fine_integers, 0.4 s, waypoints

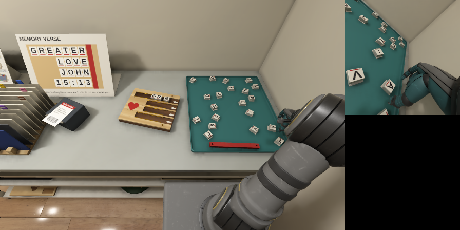R 405 -304 55, 0 0 -100, 94 -33 0, 33, tips 13 8 105, 13 71 106, 5 36 62. Base. Head 0 53. Camera 14 158 633, 61 0 -79, 0 -100 0
40462,-30367,5530,-25588,-18180,-19,3346,1300,764,10475,1306,7099,10589,525,3642,6230,0,0,0,-9,9189

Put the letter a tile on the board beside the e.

41305,-29715,2904,-25650,-18096,-18,2608,1309,1388,10477,1308,6613,10589,526,3653,6160,4,0,0,-12,9187
